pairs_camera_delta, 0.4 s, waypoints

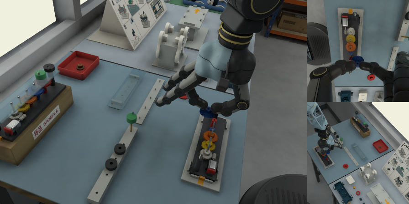R 129 15 617, -12 73 67, -94 -30 16, 6, tips 0 -16 158, 30 111 168, 0 13 161, -30 110 168. Camera 502, 8 -75 -66

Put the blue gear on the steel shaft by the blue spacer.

position x=+18 y=+17 z=-2 grip=-6 thumb thumb_x=+0 thumb_y=+3 thumb_z=-1 index index_x=+0 index_y=+6 index_z=-5 middle middle_x=+0 middle_y=-3 middle_z=-2 ring ring_x=+0 ring_y=+0 ring_z=+0
